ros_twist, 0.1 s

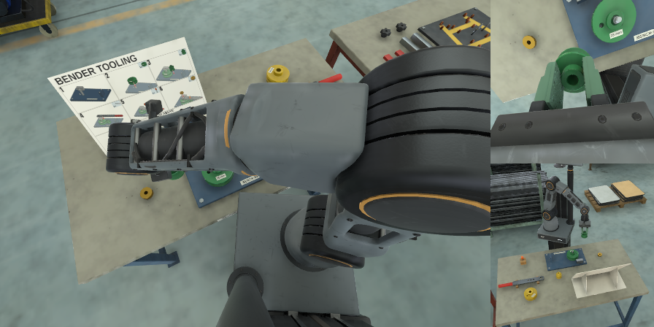R 207 364 1123, 34 10 -94, 29 -96 0, 27. Base. Head 3 66. Camera -1 169 1591, 41 2 -91, 5 -100 0

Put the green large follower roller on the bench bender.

twist: {linear: {x: 0.155, y: -0.158, z: -0.077}, angular: {x: -0.02, y: 0.01, z: -0.44}}
gripper: {position: 0.001}
cmd_vel: {linear: {x: 0.000, y: 0.000}, angular: {z: 0.00}}
head: {pan: 0.00, tilt: 0.00}
